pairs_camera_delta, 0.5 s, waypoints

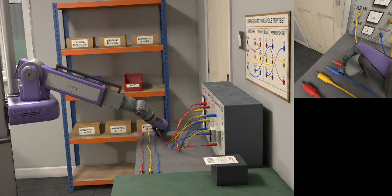R 70 191 2140, -4 77 64, 99 -4 12, 0, tips 16 37 122, 16 60 122, 6 34 81, -8 30 73, -17 31 65. Base. Camera 1391, -5 -98 -18

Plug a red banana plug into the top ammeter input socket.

position x=-4 y=-12 z=-1 rotation rx=+0.0 ry=+0.7 rz=+0.2 thumb thumb_x=+0 thumb_y=+4 thumb_z=-1 index index_x=+1 index_y=-4 index_z=-1 middle middle_x=+0 middle_y=-1 middle_z=-3 ring ring_x=+0 ring_y=-1 ring_z=-3 little little_x=+1 little_y=+0 little_z=-1
